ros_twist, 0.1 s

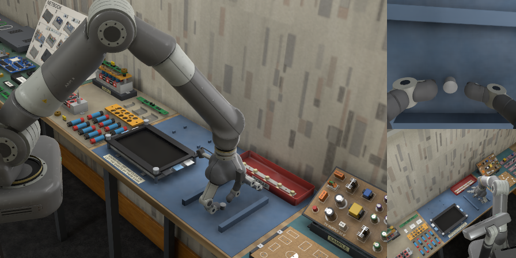R 608 -51 15, 4 2 -100, 88 47 4, 32, tips 0 -29 158, 30 121 160, 0 26 160, -30 125 157. Base. Camera 222 -1080 899, 23 83 -50, 97 -25 3

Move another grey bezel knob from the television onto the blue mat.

twist: {linear: {x: -0.004, y: 0.022, z: 0.101}, angular: {x: 0.00, y: 0.00, z: 0.00}}
gripper: {position: 0.032}
thumb: {thumb_x: 0.000, thumb_y: 0.000, thumb_z: 0.000}
index: {index_x: 0.000, index_y: 0.000, index_z: 0.000}
middle: {middle_x: 0.000, middle_y: 0.000, middle_z: 0.000}
ring: {ring_x: 0.000, ring_y: 0.000, ring_z: 0.000}
cmd_vel: {linear: {x: 0.000, y: 0.000}, angular: {z: 0.00}}
